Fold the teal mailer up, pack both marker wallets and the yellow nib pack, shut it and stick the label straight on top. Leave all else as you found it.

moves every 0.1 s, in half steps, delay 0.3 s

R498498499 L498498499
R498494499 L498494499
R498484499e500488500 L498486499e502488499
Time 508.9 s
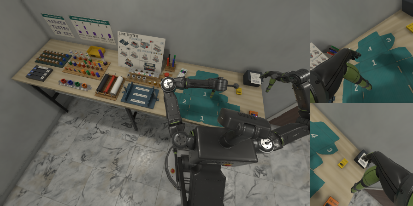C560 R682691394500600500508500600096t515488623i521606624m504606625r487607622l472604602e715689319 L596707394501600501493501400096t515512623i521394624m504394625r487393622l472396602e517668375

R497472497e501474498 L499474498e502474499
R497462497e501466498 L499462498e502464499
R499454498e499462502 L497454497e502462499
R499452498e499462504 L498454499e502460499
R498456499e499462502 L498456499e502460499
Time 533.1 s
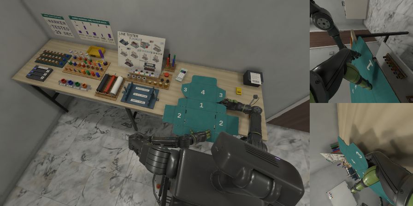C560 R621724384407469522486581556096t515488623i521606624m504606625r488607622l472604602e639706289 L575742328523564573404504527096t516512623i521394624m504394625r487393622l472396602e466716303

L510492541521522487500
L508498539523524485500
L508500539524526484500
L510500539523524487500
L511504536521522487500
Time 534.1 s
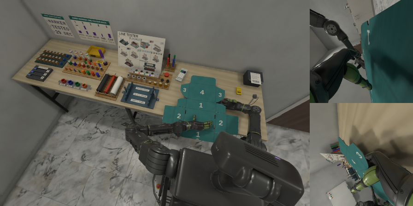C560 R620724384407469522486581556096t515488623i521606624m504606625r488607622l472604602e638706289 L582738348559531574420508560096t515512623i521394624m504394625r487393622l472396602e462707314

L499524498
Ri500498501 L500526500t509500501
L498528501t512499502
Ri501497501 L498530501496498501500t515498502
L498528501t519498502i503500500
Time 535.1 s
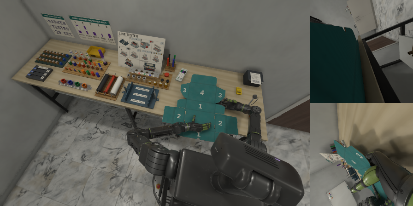C560 R620724384407469522486582556096t515488623i520607623m504607625r488607622l472604602e638706289 L583745348561528574422507562096t504514621i515394624m503394625r487393622l472396602e465711309

Rm500499500 Lt528495502i509501501
Ri502496501 Lt528495502i509501501
R490498495509496501500 Lt527494502i510501501
R473496485522488504500 Lt528494502i510501501
R466496477528482502500 Li511501501
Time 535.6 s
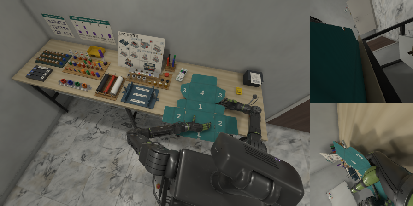C560 R620724384407469522486581556096t515488623i521606624m504607625r488607622l472604602e638706289 L583744348561528574422507562096t508513622i517394624m504394625r487393622l472396602e464711310

R474496470528480496500i499496501 Lt528493502
R487498464528480489500i499495501 Lt527493502i512502501
R493502462528478489500i498493502 Lt527492502
R497500463528478487500i498491503 L498532499t528492502i512502501
R498496465524476484500i497488504 Lt529492501
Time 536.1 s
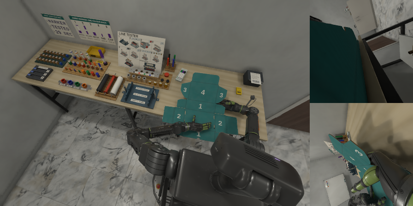C560 R615723378405468503479568570096t515488623i523607624m504606625r488607622l472604602e636707290 L583744348561528574422507562096t510513622i519394624m504394625r487393622l472396602e464711310

R498494465522476483500i498489503 Lt530492501i512502501
R496490468521476481500i498489502 Lt531491501
R495492470523478480500
R496494474526480484500
R498498473529482485500i498492502 Lt531490501
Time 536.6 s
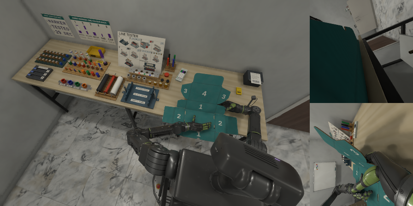C560 R613722368404484477472553580096t515488623i522601626m504606625r488607622l472604602e638706290 L583743348561527574422507562096t511513622i521394624m504394625r487393622l472396602e464711310

R499500475529482485500i498492502
R497504476529482487500 Lt531489501i512502501
R497506478529482487500i498496500
R498510480530484489500i498498500
R499512482530484489500i499499500 Lt530489501
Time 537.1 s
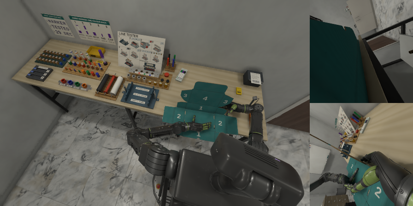C560 R612721360409507460464534587096t515488623i521596627m504606625r488607622l472604602e640706288 L583743348561527574422507562096t511513622i521394624m504394625r487393622l472396602e464711310

R500512479530482489500i499499500
R499512477531482491500 Lt530488501i511504501
R497512476531484493500
R497512476531484493500i500498501
R496514472531484493500i500498501
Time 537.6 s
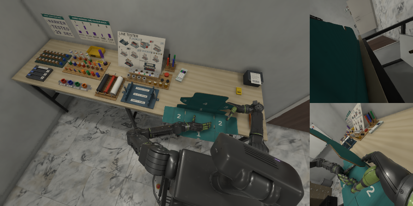C560 R612724354418529451453512587096t515488623i520597626m504606625r488607622l472604602e640707287 L583743348561527574422507562096t512513622i521393624m504394625r487393622l472396602e464711310

R494514466531482493500 Lt529487502
R490516459529482493500
R485522452525484494500i501498500 Lt528487502i511505501
R488520460517490495500i501499500 Lt528487502
R494510481508496498500i502499500
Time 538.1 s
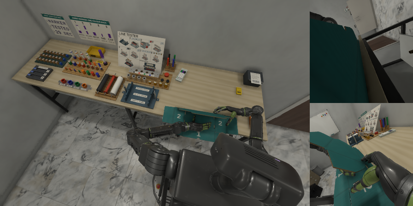C560 R611728346428550452440490579096t515488623i519598626m504606625r488607622l472604602e640711281 L583743348561527574422507562096t512513622i521393624m504394625r487393622l472396602e464711310

Lt529486502i510508503
R499504498 Li510509503
Ri501496501r500497501
Li510509502
Ri500495501m501497501 Lt530486502i510510502
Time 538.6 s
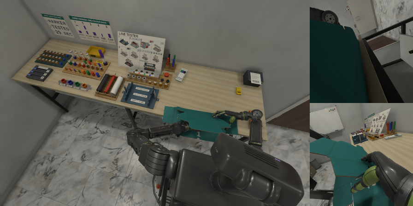C560 R609731340431557455436482574096t515488623i521600626m504608625r487609621l472604602e639716274 L583743348561527574422507562096t511513623i521393624m504394625r487393622l472396602e464711309

Rr500496501 Lt530485502i510511503
Ri500495501m501496501 Li509514504
Ri500494501m500496501r501496501 Li509515504
Ri500494502r501496502
Ri500493502r501496502 Lt531484502i509515503
Ri500495501m500496501r501495502
Rr501495501 Lt531483502
Ri500497500m500496501 Li508515504
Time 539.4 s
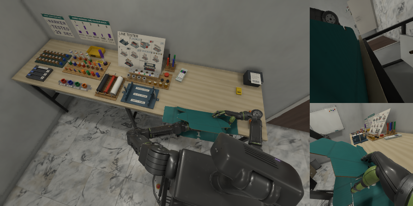C560 R609731340431557455436482574096t515488623i521598626m504607625r487608621l472604602e639716274 L583743348562527574422507562096t512513622i521395624m504394625r487393622l472396602e464711310

hold
Lt531482502i509514503
hold
R505498509490500501500
R512488534478506505500 Lt530481502
R517482549470512505500 Li508514503
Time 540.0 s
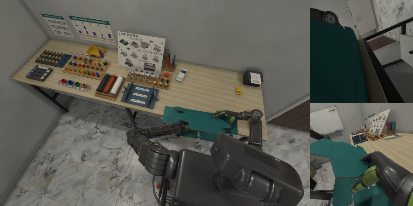C560 R609731340431557455436481574096t515488623i521598626m504607625r488607622l472604602e639716274 L583743348562527574422507562096t512513622i521396625m504394625r487393622l472396602e464711310

R516482552468516506500i499498501m500500501r499499500
R513486542469516507500m500502500r499503499 Lt529480503
R514488531469516507500m500503499 Li508515504
R514492525469516507500i500499500 Lt528480503
R515492523469516507500i500500499 Lt528480503i508514503
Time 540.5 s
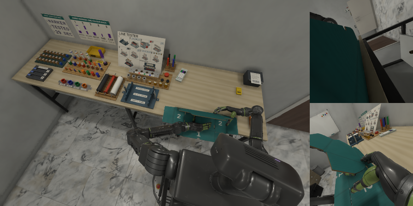C560 R611727348426546451442494581096t515488623i521596627m504603626r488603623l472604602e640711282 L583743348562527574422507562096t512513622i521396624m504394625r487393622l472396602e465711310

R515492523469514507500i500501499r500501500
R517496522471514509500i500501500 Lt529480503
R519498521472516511500i500499501 Lt529479503
R521498521470516511500i500501500
R520496519470514511500i500506498
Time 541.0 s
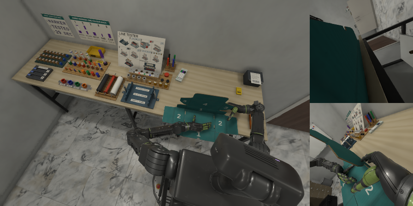C560 R614724355416525452454516588096t515488623i521596626m504606625r487606622l472604602e641706288 L583743348561527574422507562096t512513623i521396624m504394625r487393622l472396602e464711310

R519496519470516511500i500509498
R515498516477512507500
hold
Ri500501500 Lt530479503
R501502502500500500500
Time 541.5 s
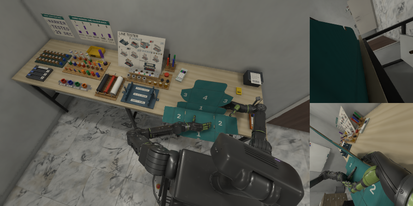C560 R618722361408504461465537586096t515488623i521602625m504606625r487607622l472604602e642702291 L583743348561527574422507562096t512513623i521395624m504394625r487393622l472396602e464711310

Lt530478503
R502502501500504494500
R504502501498512480500 Lt531478502
R504500499496518472500e513538448
R503498497495518470500
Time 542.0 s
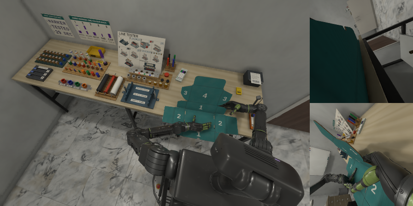C560 R619722362407502463467541585096t515488623i521605624m504606625r487607622l472604602e643701291 L583743348561527574422507562096t512512623i521395624m504394625r487393622l472396602e464711310

R504500499497518470500
R502502501496518468500
R502502499494518468500 Lt530478502
R502500499495518470500
R502500501497518470500
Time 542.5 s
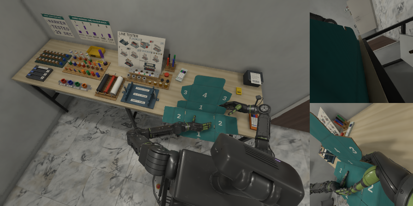C560 R620723362406527478493549587096t515488623i521605624m504606625r487607622l472604602e646709280 L583743348561527574422507562096t512512623i521395624m504394625r487393622l472396602e464711310

R501502502497516470500
R493502498496514474500 Lt530478503
R481506493497510482500 Lt529478503
R479504479499506490500
R488494462499504498500
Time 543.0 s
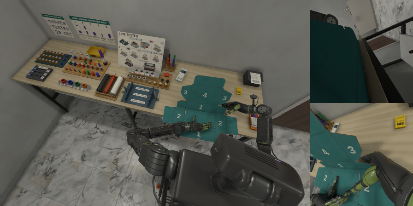C560 R620724362416553492523549584096t515488623i521605624m504606625r487607622l472604602e649711273 L583743348561527574422507562096t512512623i521395624m504394625r487393622l472396602e464711310

R497494449500504500500
R501502443500504500500 Lt530479502
R494504445500506500500
R479502452501508502500r500499500 Lt531479502
R464500463501510504500
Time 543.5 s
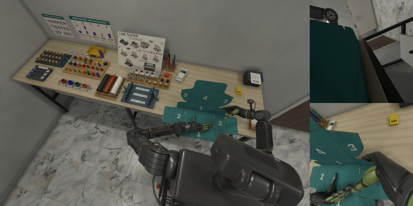C560 R616724352419559497532547582096t515488623i521605624m504607625r488608621l472604602e650715265 L583743348561527574422507562096t512512623i521395624m504394625r487393622l472396602e464711310

R452496481503514503500 Li507515504
R446494500503516503500i501499500
R444494515505514503500 Li507514503
R447498527504514501500
R454502535504514499500i501500500
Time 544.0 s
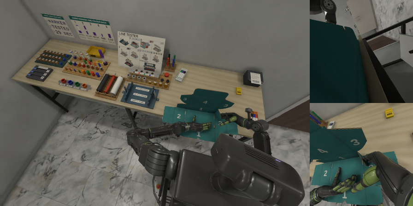C560 R608723343419558507540546579096t515488623i520607624m504607625r488607621l472604602e647720252 L583743348561527574422507562096t512512623i521396625m504394625r487393622l472396602e464711310

R468504531502510499500i501502499
R486504517501506502500i501503499
R511500501501498502500i501504499
R538496488498488501500i501505498
R556494485494484500500i500505498 L498522499
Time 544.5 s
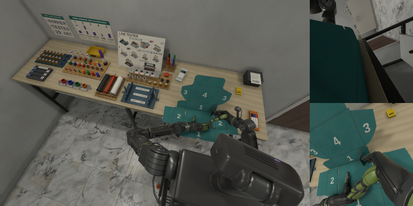C560 R595723349420557519549544575096t515488623i521602625m504607625r488607621l472604602e638724256 L583743348561527574422507562096t512512623i521396624m504394625r487393622l472396602e465711310

R560498490494486500500 L496496499491496505500t530480502
R561502500496486499500i500501500 L496480499489490504500t509491502i501509502m500505500r500505500l500503502
R561506507496486499500i500499501 L494476500486482502500t498497500i497500500
R550504487497492505500 L491476499482476503500t493502499i495495499m500505500r500505500l500503502
R527496446496500514500 L486476502481472506500t493499500i497498499m500501500r500504500l500503502
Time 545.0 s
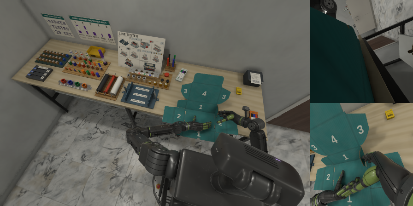C560 R607722346419558509541546579096t515488623i522608623m504607625r488607621l472604602e645721255 L582741349559529575420506560089t521504625i526406627m504394625r487393622l472396602e464709311

R504494417492508523500 L484478503479472506500t497485502i498508501m500504501
R484496407492512530500 L484480503480472508500t499497500i499500500m500502500
R473502406492512534500 L485480507478474509500t500491500i500502500m500504500e512494517
R470504409490512536500e454518399 L486482509474476510500t500511498i500494499m500499500
R469506413490512536500 L485486511472478511500m500500499
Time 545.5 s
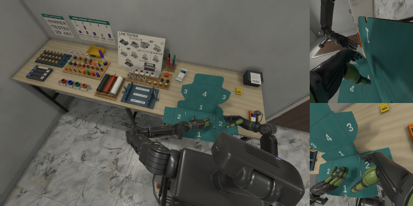C560 R615722334412547506534555576096t515488623i522606624m504607625r488607621l472604602e650719246 L578736350539546580408510538076t515495626i521407627m504401626r487401622l472402606e463709311

R468510416490510536500 L485486511472482511500m500499500
R467516420490510536500 L486488510470486511500t500503499
R469522428490512535500 L488492510467490510500
R472528435490512536500 L489496512466494511500
R477534444492512536500 L490502514466498511500m500501500
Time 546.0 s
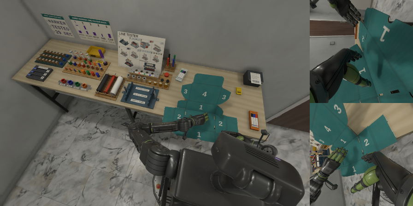C560 R607723310402515514521571567096t515488623i522606624m504607625r488607621l472604602e638722217 L574733353517568572402507516088t515505625i521402626m504401625r487401622l472402606e467707317

R479542458492512534500 L492506515465502509500
R479546473490512535500e439496477 L492504515464506507500
R479550486490512536500e457498490 L493506519466510506500
R476554497492510534500e482498495 L494510527468514506500
R482546501493508525500e490502501 L497518524473512502500
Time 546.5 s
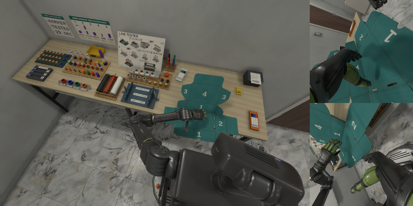C560 R600731296405484526502581559096t515488623i522606624m504607625r488607621l472604602e619719197 L571734355508588546401503512088t515504624i521402626m504402625r487401622l472402606e469698326

R492522502495504512500 L499530511
R498504501499502502500 L499536498
L499528496
L499520498500500500500
L498526501
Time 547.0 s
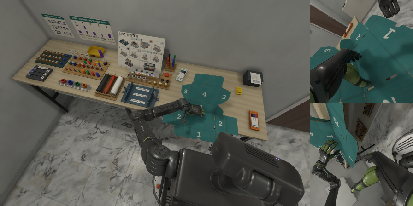C560 R596741295413465534488583554096t515488623i522606624m504607625r488607621l472604602e612719196 L569740359508596526402503520088t515504624i521402626m504402625r487401622l472402606e471693331

L496528501t501498501
R501500504 Lt502496501
Li501500499
Lt503495501i502500499
Lt504495502
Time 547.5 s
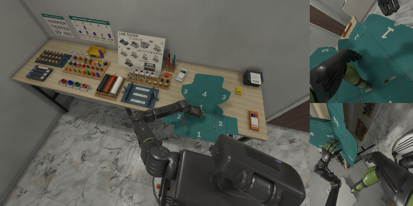C560 R596740295413465535488583555096t515488623i522606624m504607625r488607621l472604602e612719196 L570742358508596527402503520091t513507624i520402626m504402625r487401622l472402606e472695331

Lt504494502
Lt504493502
R502500506 Li502501501
R502500508 Lt504493502
Lt504492502
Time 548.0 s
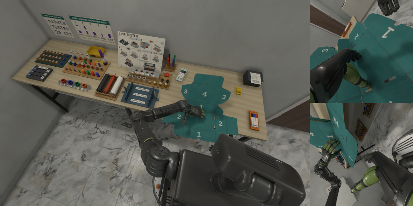C560 R596740295413465535488583555096t515488623i522606624m504607625r488607621l472604602e612719196 L570742359508596527402503520091t514507624i520401625m504402625r487401622l472402606e472695331

hold
Lt505492501
Lt505491501
R502500520
R502496547 L494528502
R502484554498498501500 Lt505490502i501502501
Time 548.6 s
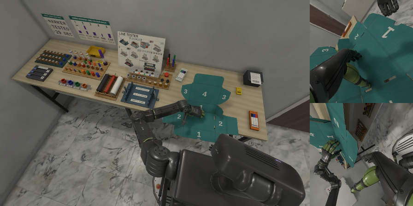C560 R597741295413465535488583555096t515488623i522606624m504607625r488607621l472604602e612719196 L570741359508596527402503520090t514507624i521401625m504402625r487401622l472402606e472695331

R500466535 Li501503501
R500450521496498499500 Lt505489502
R501442516495498497500 Li501503500
R501438525496500495500i500498501
R499442538497500490500i501495502 Lt505488502
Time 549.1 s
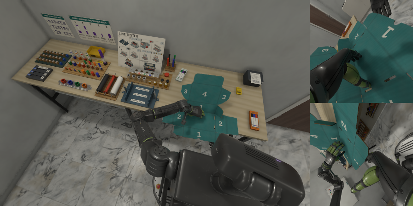C560 R597735304413465534487583554096t515488623i521607624m504607625r488607621l472604602e616722202 L570741359508596527402503520090t515507624i521401626m504402625r487401622l472402606e472695331

R496450549498500488500i502493503 Li502504501
R495460558500502485500i503492503e525518553 Lt505487502
R492472563497502482500e523518562
R491482567492502480500i504493503e529516573 Li502505501
R492496569489504478500 Lt505487502
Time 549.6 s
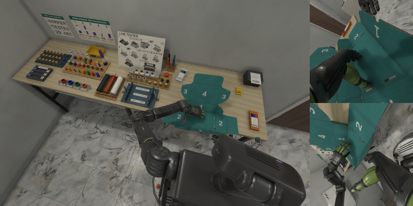C560 R597722312410475535495587549096t515488623i518609623m504607625r488607621l472604602e624723207 L570741359507596527402502520090t515507624i521400625m504402625r487401622l472402606e472695331

R492506569489504476500i505498501
R494508554490504482500i505501500
R498506528497502490500i505503499 Lt506486502i502505501
Ri504505498
Ri503507498 Li502506502
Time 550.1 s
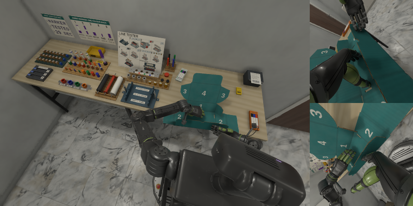C560 R595720329408497538514590541096t515488623i520599626m504607625r488607621l472604602e632727227 L570741359507596527402502519089t514506624i521401625m504402625r487401622l472402606e472695331

Ri503508498
R502504506i502508497
Ri501508497
Ri501508496
Ri500509496 Li502506501
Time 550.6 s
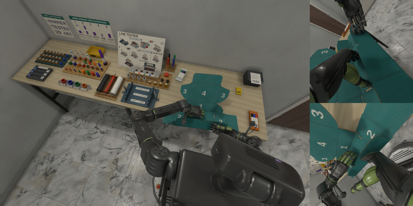C560 R594720330408499539516590540096t515488623i523601626m504607625r488607621l472604602e633727230 L570741359508596527402502520088t515505624i521401626m504402625r487401622l472402606e472695331

Ri500510496
Ri500511495
Lt506486503
Ri500512495 Li502506501
hold
R502502487502500506500i500511495 Lt507486502
R506498458507498517500i500510495
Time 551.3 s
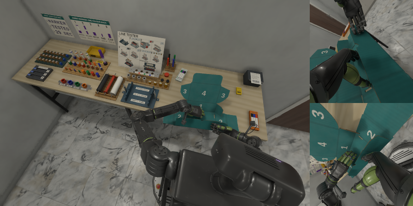C560 R595720331408499539516590541096t515488623i522603625m504607625r488607621l472604602e632727230 L570741359508596527402502520088t515505624i521401626m504402625r487401622l472402606e472695331

R508498437514496525500
R507506429514496525500 Li502505500
R505516429511496522500i501505497 Lt506487501
R503526434506498519500i500501499e461480428
R509520447505496511500t500511501i500485503m500488500r500488500l500491505e474484449 Li502504501
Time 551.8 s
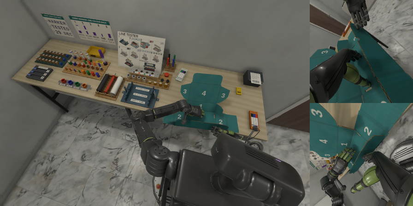C560 R596719322408487537506589546096t515488623i521609623m504607625r488607621l472604602e630726220 L570741359508596527402502520087t515505625i521402626m504402625r487401622l472402606e472695331

R519500467511490501500i500485503
R521480487519486494500t500514501i500487502m500488500r500488500l501491504 Lt507487502
R517470501527482492500t500512500i500489500m500488500r500488500l501490503
R511468507531480491500t500512500i500489500m500488500r500488500l500491502
R509470510530480489500t500511500i500490500m500488500r500488500l500484501 Li501504502
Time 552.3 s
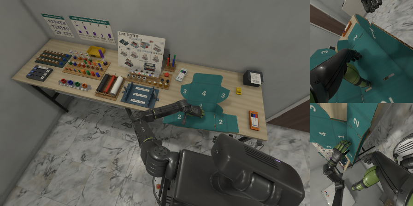C560 R599722306409472531493584554086t515496624i521598626m504597625r488597622l472598606e624721203 L570741359508596527402502520088t515505624i521402625m504402625r487401622l472402606e472695331

R507472510530480489500t500511500i500489500m500488500r500488500l500486501
R505476511531480491500t500510500i500489500m500488500r500488500l500489500
R505480511531478491500t500509500i500489500m500495500r500495500
R506482513531478491500t500502500m500495500r500496500 Li501503500
R504486513533480490500t500503500
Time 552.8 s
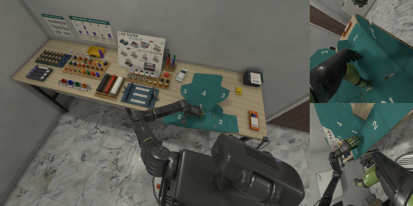C560 R602714306403476507488567573052t515514625i521581626m504579625r488579622l472578609e632723211 L570741359508596527402503520087t515505624i521403626m504402625r487401622l472402606e472695331

R502488514532480488500i500497499m500498499
R503490516530480489500t500509498i500495498m500497499 Li501502500
R503492516531480491500t500501500i500500499m499500500
R501496516531480491500i500502500e507504550
R501498518530480489500t500497501i500503501m500501501e505502551
